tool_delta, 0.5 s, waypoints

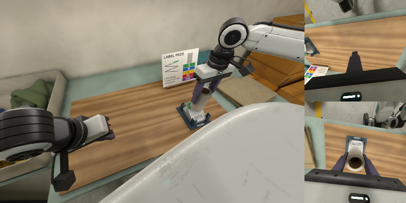R 214 364 332, 0 100 0, -94 0 -35, 58. L -152 392 172, 14 91 38, -90 27 -33, 0. Camera 502, 0 76 66, 100 0 0

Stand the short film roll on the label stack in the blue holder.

R501500541500500500496 L500500500500500500501
